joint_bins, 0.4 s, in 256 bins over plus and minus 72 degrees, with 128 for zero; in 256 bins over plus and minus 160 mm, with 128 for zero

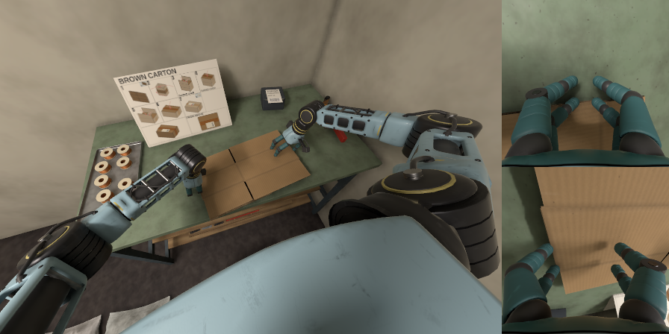R joints 39 73 -61 93 83 -55 -72, 473 -384 52, 21 19 -96, 1 98 20, 84, tips 19 -52 130, 19 48 131, -19 48 131, -19 -49 131. L joints 55 8 -81 72 40 -88 -120, 499 31 23, 21 20 -96, 98 -10 19, 20, tips 19 18 131, 19 -18 131, -19 -17 131, -19 18 131. Torso joints 814. Base. Head -28 57. Camera 115 -34 641, 48 -25 -84, -46 -89 0

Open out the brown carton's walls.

131 131 130 134 129 123 131 158 128 131 128 128 128 128 128 128 128 128 129 129 122 142 136 141 134 143 125 46 128 128 128 128 128 128 128 128 128 128 128 128 128 128 128 128 128 128
